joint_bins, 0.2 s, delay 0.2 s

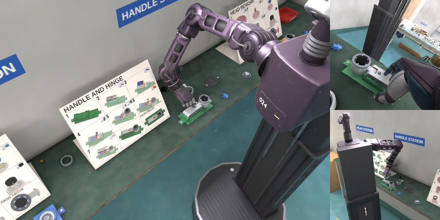R joints 19 83 -74 92 -59 61 61, 167 -378 63, -24 -5 -97, -28 96 2, 30, tips 13 9 104, 13 69 105, 6 37 62, -8 34 55, -18 33 50. Torso joints 745. Base. Camera 623 316 1025, -27 -57 -78, -90 44 0

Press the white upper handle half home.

127 122 127 120 128 128 124 97 128 128 128 128 128 128 128 128 128 128 128 128 128 128 128 128 128 128 128
